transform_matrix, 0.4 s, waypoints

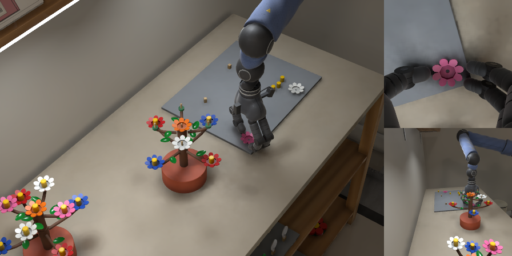R 661 -122 18, -3 2 -100, -78 62 4, 53, tips 0 -39 162, 15 37 164, -15 37 164. Base. Camera 306 1153 1390, 27 -65 -71, -93 -36 -3
matrix: -0.621 -0.783 -0.031 0.661 -0.784 0.621 0.024 -0.122 0.000 0.040 -0.999 0.018; gripper: 0.053; thumb: 0.000 -0.039 0.162; index: 0.015 0.037 0.164; middle: -0.015 0.037 0.164
base: 0.000 0.000 0.000

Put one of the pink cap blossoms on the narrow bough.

matrix: -0.621 -0.783 -0.031 0.661 -0.784 0.621 0.025 -0.122 0.000 0.040 -0.999 0.019; gripper: 0.028; thumb: 0.000 -0.027 0.158; index: 0.015 0.023 0.160; middle: -0.015 0.023 0.160
